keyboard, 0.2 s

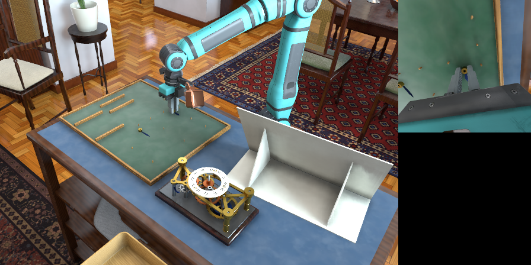R -78 793 1177, 0 100 0, 69 0 72, 14. Base. Camera 820, 2 61 79, 100 -3 0

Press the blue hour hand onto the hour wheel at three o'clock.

> d2 r27 s5 e2 x14
